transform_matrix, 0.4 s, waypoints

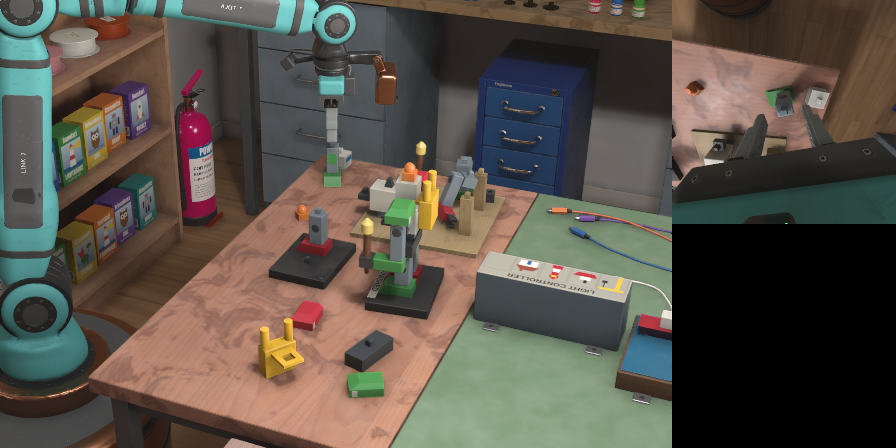R 646 134 106, 0 0 -100, 3 100 0, 49. Camera 607 -1789 937, 2 88 -48, 100 -3 0
matrix: -0.999 0.034 0.001 0.646 0.034 0.999 0.002 0.134 -0.001 0.002 -1.000 0.106; gripper: 0.049

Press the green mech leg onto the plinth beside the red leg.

matrix: -0.999 0.043 0.005 0.647 0.043 0.999 -0.006 0.133 -0.005 -0.005 -1.000 0.064
